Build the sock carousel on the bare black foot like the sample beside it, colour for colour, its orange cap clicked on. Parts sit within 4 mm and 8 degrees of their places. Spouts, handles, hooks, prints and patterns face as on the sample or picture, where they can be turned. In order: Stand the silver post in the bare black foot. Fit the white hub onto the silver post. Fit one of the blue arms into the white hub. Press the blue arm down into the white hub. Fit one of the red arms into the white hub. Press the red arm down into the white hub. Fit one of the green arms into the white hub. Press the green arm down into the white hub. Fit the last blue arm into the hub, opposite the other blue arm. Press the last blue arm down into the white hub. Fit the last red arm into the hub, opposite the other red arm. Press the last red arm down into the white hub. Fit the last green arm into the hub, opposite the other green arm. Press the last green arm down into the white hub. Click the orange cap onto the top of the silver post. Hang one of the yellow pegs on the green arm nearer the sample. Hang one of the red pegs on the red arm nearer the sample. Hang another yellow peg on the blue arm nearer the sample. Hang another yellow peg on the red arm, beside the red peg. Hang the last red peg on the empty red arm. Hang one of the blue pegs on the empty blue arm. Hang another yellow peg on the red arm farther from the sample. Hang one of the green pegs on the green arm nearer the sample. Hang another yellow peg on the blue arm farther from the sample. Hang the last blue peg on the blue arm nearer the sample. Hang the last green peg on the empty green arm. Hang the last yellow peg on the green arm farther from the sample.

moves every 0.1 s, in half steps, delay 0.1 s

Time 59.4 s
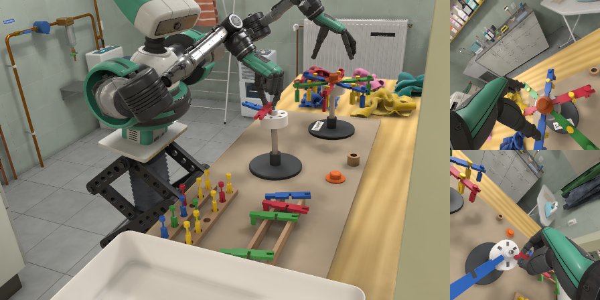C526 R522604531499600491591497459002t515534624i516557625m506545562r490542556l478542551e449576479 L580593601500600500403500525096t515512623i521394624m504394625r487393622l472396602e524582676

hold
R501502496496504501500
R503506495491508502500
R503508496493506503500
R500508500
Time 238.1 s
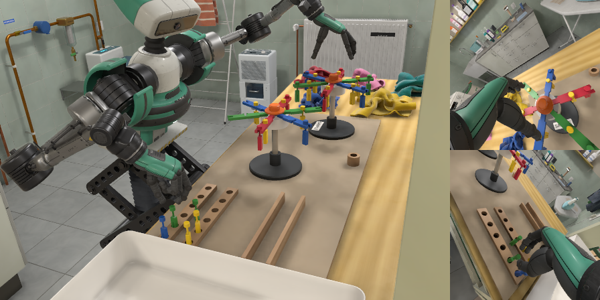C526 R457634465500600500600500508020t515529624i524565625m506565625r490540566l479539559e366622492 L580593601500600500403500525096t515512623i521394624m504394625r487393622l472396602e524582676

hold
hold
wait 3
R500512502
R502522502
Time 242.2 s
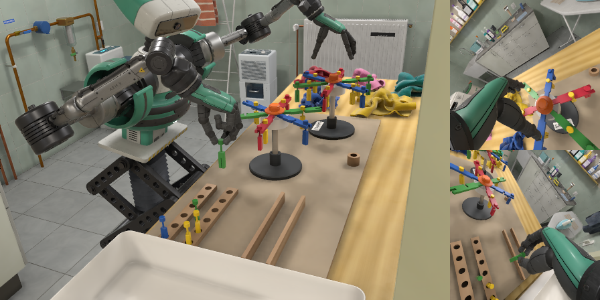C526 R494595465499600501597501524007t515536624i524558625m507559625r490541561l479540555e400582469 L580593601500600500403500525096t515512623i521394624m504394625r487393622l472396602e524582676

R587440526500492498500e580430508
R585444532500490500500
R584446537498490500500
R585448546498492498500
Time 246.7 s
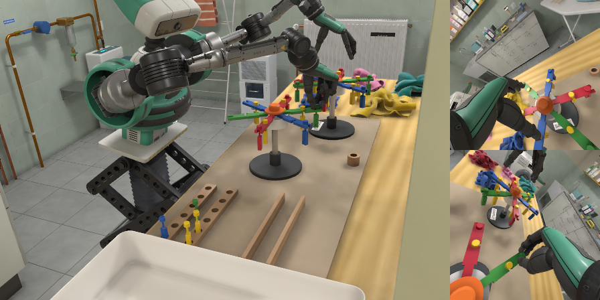C526 R555611538499600503579500561007t516536624i523558626m507559625r490541561l479540555e459567490 L580593601500600500403500525096t515512623i521394624m504394625r487393622l472396602e524582676

Rt499500500i500499500m500499500
Rt500499500i500501500m500501500
Rt500498500i500502500m500502500
Rt500498500i500503500m500503500
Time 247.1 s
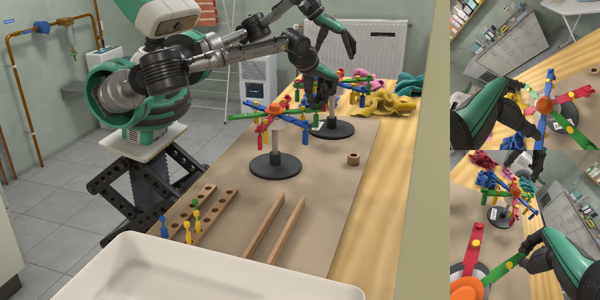C526 R555611537499600503579500561010t516534625i524559626m507560626r490541561l479540555e459567490 L580593601500600500403500525096t515512623i521394624m504394625r487393622l472396602e524582676

Rt500497500i500503500m500503500
Rt500496500i500505500m500504500r500500502l500500502
Rt500496500
Rl500499502
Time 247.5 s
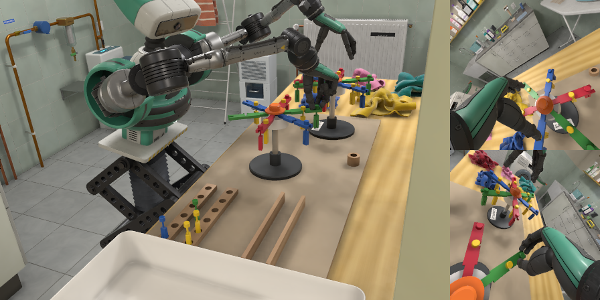C526 R555611538499600503579500561018t515530625i524564626m507564626r490541562l479540557e459567490 L580593601500600500403500525096t515512623i521394624m504394625r487393622l472396602e524582676

Rr500500502l500500502
Rl500500502
Rr500500502
R500492500
R500476500r500499501
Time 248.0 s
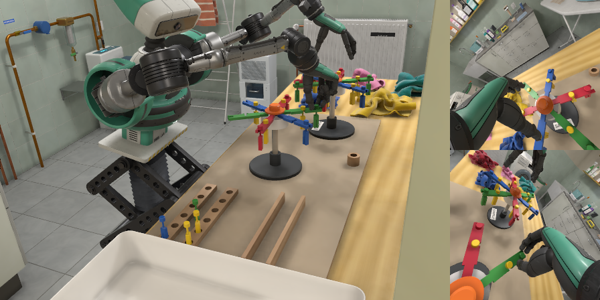C526 R555610537499600503579500561020t515529625i524565626m507565626r490541565l479539559e459567490 L580593601500600500403500525096t515512623i521394624m504394625r487393622l472396602e524582676

R493466494500502500500r500499501e493480505
R479466482500508500500
R462468466500516500500
R444476446500520500500
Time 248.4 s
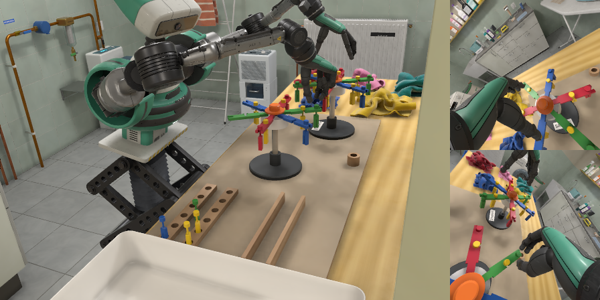C526 R551603534499600503583499556020t515529625i524565626m507565626r490540566l479539559e454563488 L581594601500600500403500525096t515512623i521394624m504394625r487393622l472396602e524582676

R431486435500524500500e419486457
R426492430500524502500
R424496430498524502500
R426502430498526502500
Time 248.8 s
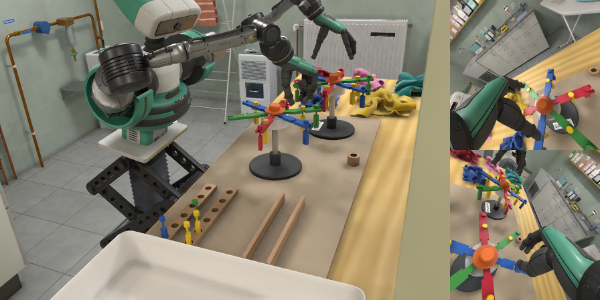C526 R535601519500600502592500540020t515529625i524565626m507565626r490540566l479539559e435562478 L580593601500600500403500525096t515512623i521394624m504394625r487393622l472396602e524582676

R426504430498526502500e412516470
R427506428500526502500e413520476
R424510430500524502500e417540475
R424514430500524502500e423556476
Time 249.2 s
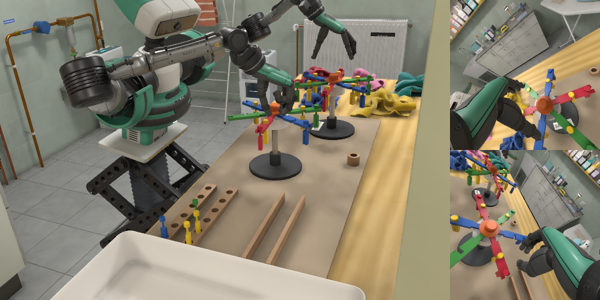C526 R519603504500600502598500522020t515529625i524565626m507565626r490540566l479539559e416568472 L580594601500600500403500525096t515512623i521394624m504394625r487393622l472396602e524582676

R427514428498526502500
R429516428498526502500
R426518430500524502500
R426522430500524502500
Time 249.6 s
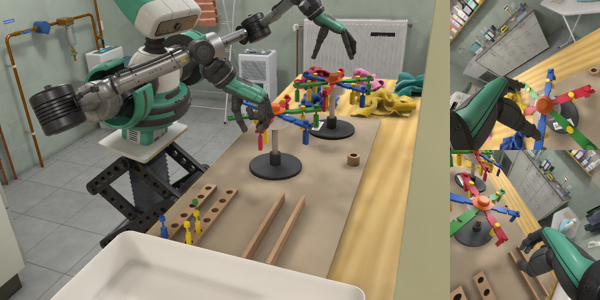C526 R503606489500600502600500503020t515529625i524565626m507565626r490540566l479539559e399582470 L580593601500600500403500525096t515512623i521394624m504394625r487393622l472396602e524582676

R429526428498526502500
R428530430498526502500
R430534433500526502500
R430538433500526502500
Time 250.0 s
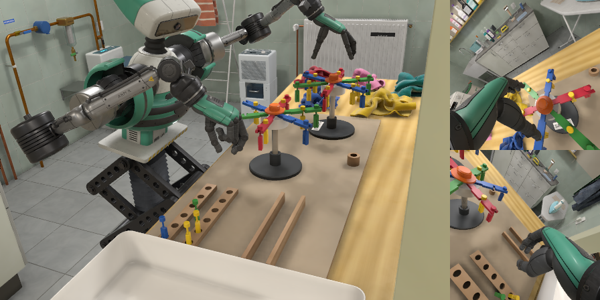C526 R488612474501600501599499483020t515529625i524565626m507565626r490540566l479539559e386598472 L580593601500600500403500525096t515512623i521394624m504394625r487393622l472396602e524582676

R433546436498526502500
R439556439498526502500
R449562449500524502500
R462566464500520502500
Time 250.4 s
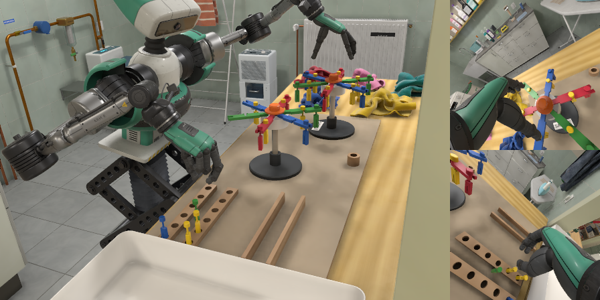C526 R475624461501600501594499465020t515529625i524565626m507565626r490540566l479539559e375610480 L580593601500600500403500525096t515512623i521394624m504394625r487393622l472396602e524582676

R478560479500516502500e477528524
R491544492e489518514
R498526498498504502500
hold
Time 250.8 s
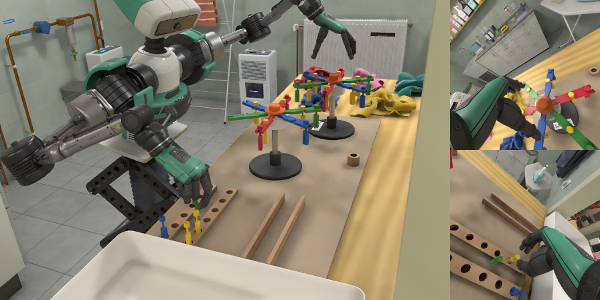C526 R472634458500600500591500458020t515529625i524565626m507565626r490540566l479539559e371614483 L580593601500600500403500525096t515512623i521394624m504394625r487393622l472396602e524582676

R502502502500500500500
hold
R500498500
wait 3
R498510500
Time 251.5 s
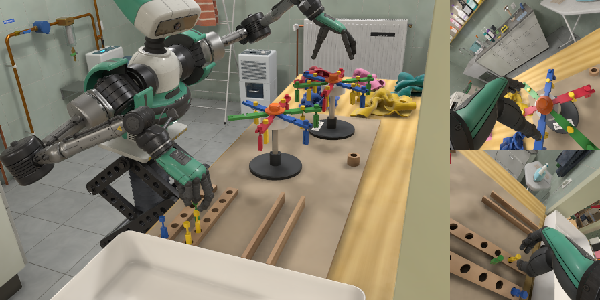C526 R472634458500600500591500458020t515529625i524565626m507565626r490540566l479539559e371614483 L580593601500600500403500525096t515512623i521394624m504394625r487393622l472396602e524582676

R498520500
R498522502
R500518500
R500510500
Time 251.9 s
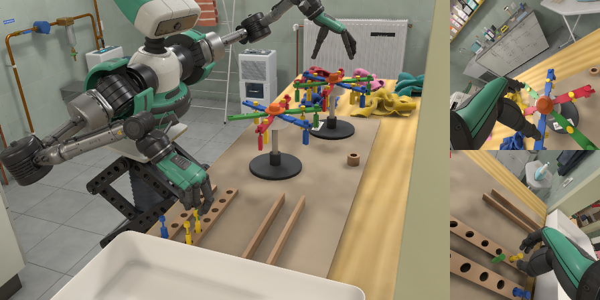C526 R472638458500600500591500458020t515529625i524565626m507565626r490540566l479539559e370615484 L580593601500600500403500525096t515512623i521394624m504394625r487393622l472396602e524582676

hold
hold
Rt500503500i500496500m500496500
Rt500506500i500494500m500494500
Ri500494500m500494500
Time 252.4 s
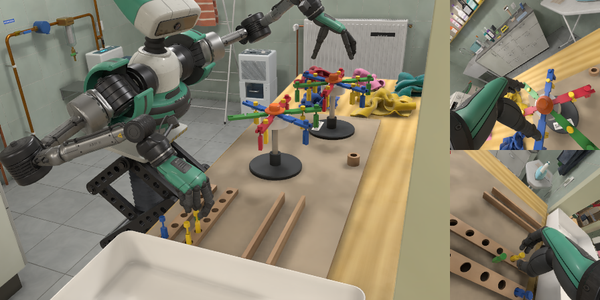C526 R472639458500600500591500458017t515530625i524563626m507563626r490540566l479539559e370615485 L580593601500600500403500525096t515512623i521394624m504394625r487393622l472396602e524582676

R500500500t500505500i500495500m500496500
Rt500504499i500496499m500497499r500500499
Rt500504499r500500497l500500498
Rt500505499i499497499m499496499
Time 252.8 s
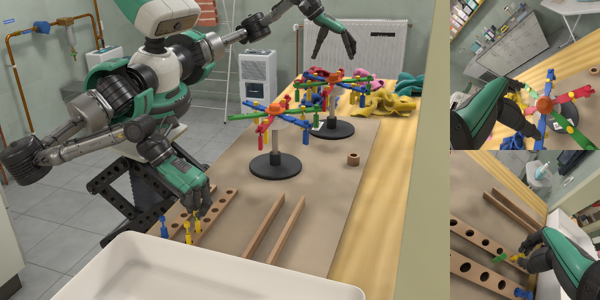C526 R472639458500600500591500458007t515535625i524557626m507558626r490540565l479539559e370615485 L580593601500600500403500525096t515512623i521394624m504394625r487393622l472396602e524582676

Rr500500497l500500497
hold
Rm500498499r499501498
Rt500504499r499501499
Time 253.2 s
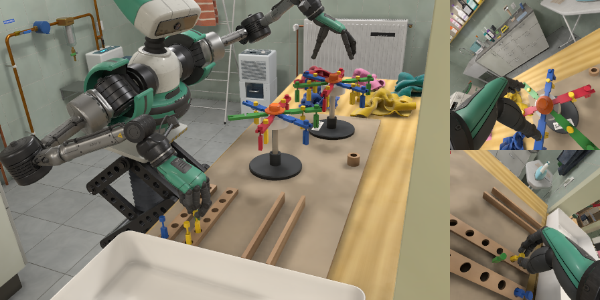C526 R472639458500600500591500458007t515535625i523557626m506557626r491540562l478540556e370615485 L580593601500600500403500525096t515512623i521394624m504394625r487393622l472396602e524582676

R500498500t500503499i500498500r500501500
R500486500t500502499m500499499r500500502l501500501
R500472500i500499499
R500462500i500499499l501500502e512498490
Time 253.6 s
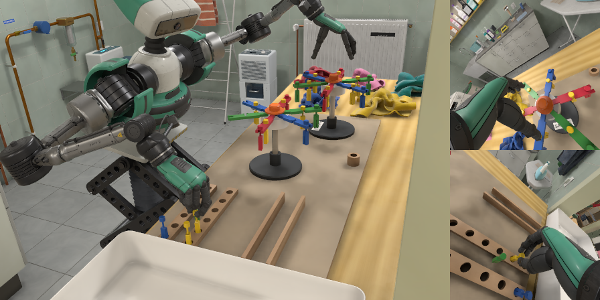C526 R472637458500600500591500458007t515534625i524557626m506557626r490541562l479539556e371614484 L580593601500600500403500525096t515512623i521394624m504394625r487393622l472396602e524582676

R506458501500496500500r500500501l500500501
R525454505500490500500t500505499i500498500
R549450510500486500500t500506498m500498499r500500499l500500499
R568450518500480502500i499497499r500500498
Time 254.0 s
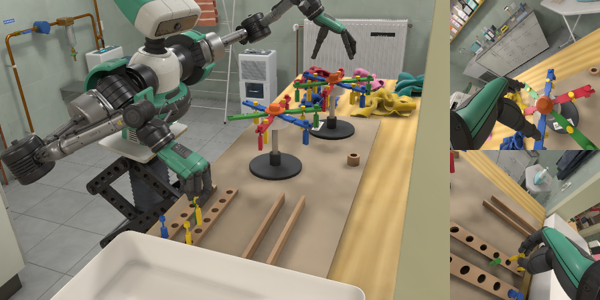C526 R474629459500600500592500461007t515535625i524557626m506557625r490541564l479539558e374611481 L580593601500600500403500525096t515512623i521394624m504394625r487393622l472396602e524582676

R578452526500478502500m500497499l500501498
R583456535500478500500t500504499
R582460541500478500500
R580462547500476500500
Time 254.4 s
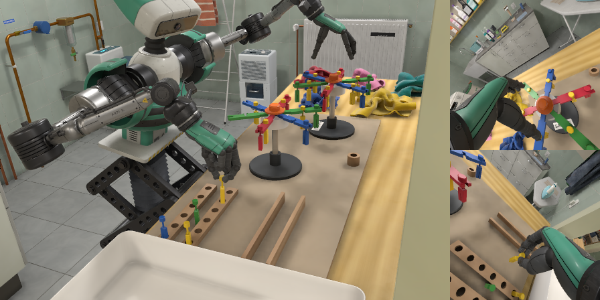C526 R493618465499600500597501478006t515535624i524557625m506557625r490541562l478540556e391593471 L580593601500600500403500525096t515512623i521394624m504394625r487393622l472396602e524582676

R577462552500476498500e566436489
R572464557500478498500e562436496
R569466563500478500500
R566472568500478500500
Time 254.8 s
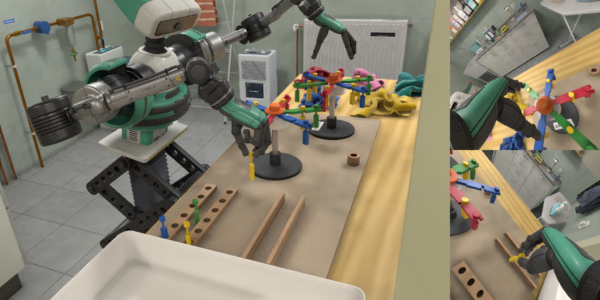C526 R509610477498600500600502495006t515535624i524556625m506557625r490541562l478540556e406579469 L580593601500600500403500525096t515512623i521394624m504394625r487393622l472396602e524582676

R563474574500478498500
R556476579500476498500
R548480583500476500500e560462516
R541486588500478500500e555462519
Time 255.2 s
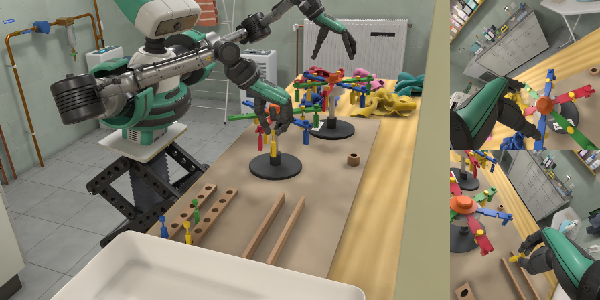C526 R522605493498600500599502513006t515535624i524556625m506557625r490541562l478540556e420570472 L580593601500600500403500525096t515512623i521394624m504394625r487393622l472396602e524582676

R536492587500480500500
R525506577500482500500
R517518558500484500500
R508522532500490498500
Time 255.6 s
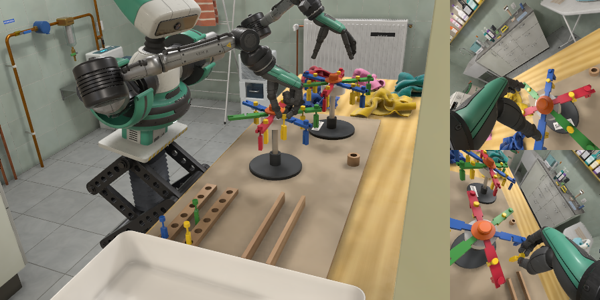C526 R529605511497600499596503527006t515535624i524556625m506557625r490541562l478540556e430566475 L580594601500600500403500525096t515512623i521394624m504394625r487393622l472396602e524582676

R500524510
R498516502
R498504500502500500500
hold
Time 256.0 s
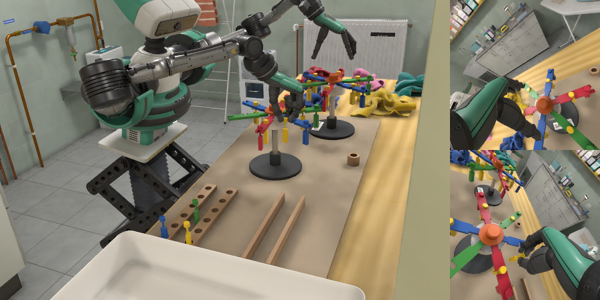C526 R530609514498600499595503530006t515535624i524556625m506557625r490541562l478540556e430568474 L580593601500600500403500525096t515512623i521394624m504394625r487393622l472396602e524582676

hold
hold
hold
hold
R511500508500498498500
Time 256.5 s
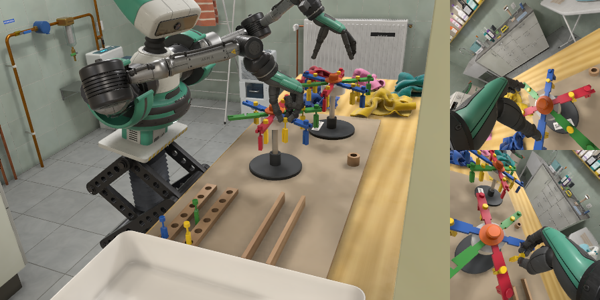C526 R530609514497600499595503530006t515535624i524556625m506557625r490541562l478540556e430568474 L580593601500600500403500525096t515512623i521394624m504394625r487393622l472396602e524582676

R522500515503496496500
R525500517503496496500
R521498517
R518498514e516490509
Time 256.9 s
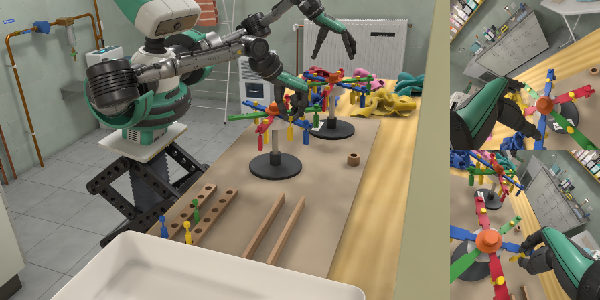C526 R535609517499600501595500533006t515535624i524556625m506557625r490541562l478540556e434567475 L580594601500600500403500525096t515512623i521394624m504394625r487393622l472396602e524582676

R514500513e514490509
R510504510e511496506
R507508506e509500504
R504506501
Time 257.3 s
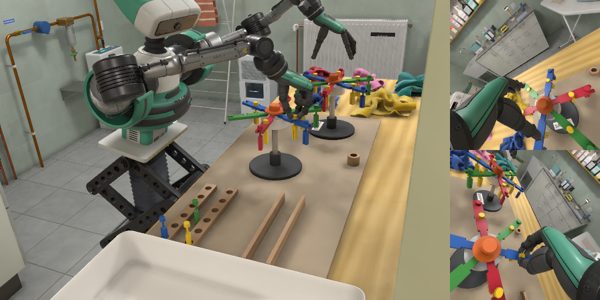C526 R537610519499600501595500533006t515535624i524556625m506557625r490541562l478540556e437566477 L580594601500600500403500525096t515512623i521394624m504394625r487393622l472396602e524582676

hold
hold
hold
hold
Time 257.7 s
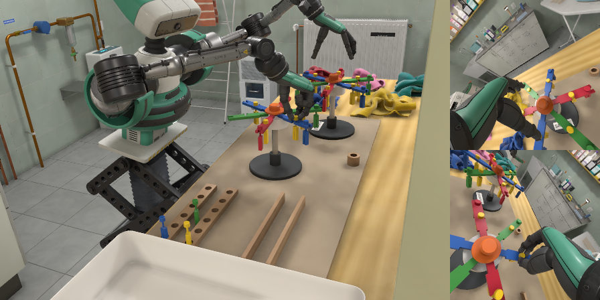C526 R537610519499600501595500533006t515535624i524556625m506557625r490541562l478540556e437566477 L580593601500600500403500525096t515512623i521394624m504394625r487393622l472396602e524582676

hold
Rt500503500i500499500m500499500
Rt500499500i500499500m500499500
Ri500501500m500501500
Rt500498500i500502500m500502500
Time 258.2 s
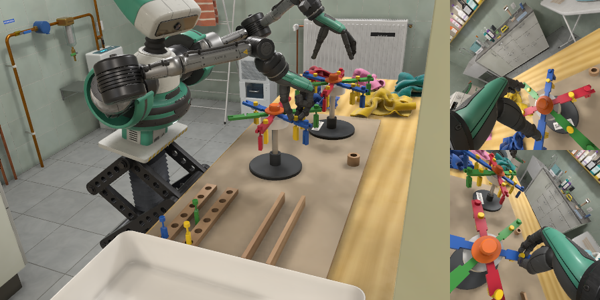C526 R537610519499600501595500533008t515534625i524557626m506557626r490541562l478540556e437566477 L580593601500600500403500525096t515512623i521394624m504394625r487393622l472396602e524582676

Rt500498500i500503500m500503500
Rt500497500i500503500m500503500
Rt500496500i500506500m500506500r500500502l500500501
Rl500500502
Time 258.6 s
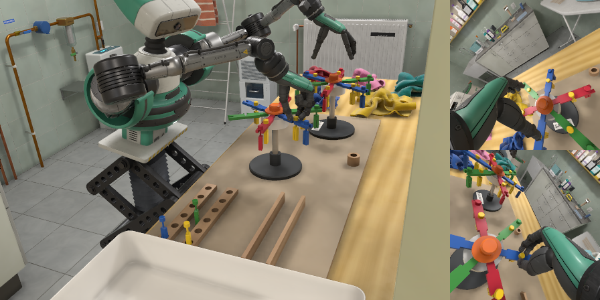C526 R537610519499600501595500533015t515531625i524561626m506562626r490541562l478540556e437566477 L580593601500600500403500525096t515512623i521394624m504394625r487393622l472396602e524582676

Rr500500502
Rr500500502l500500502
Rr500500502
hold
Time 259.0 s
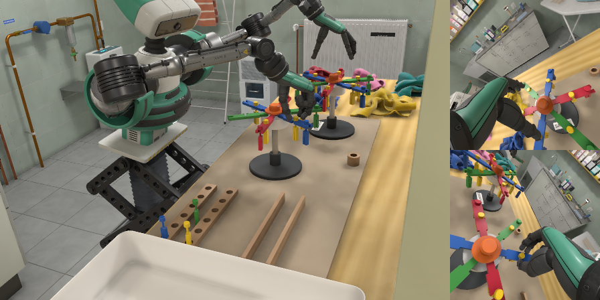C526 R537610519499600501595500533020t515529625i524565626m506565626r490541565l478540558e437566477 L580593601500600500403500525096t515512623i521394624m504394625r487393622l472396602e524582676

R498492500r500500501l501499501
R498476500
R493464494500498500500
R480460488500496500500
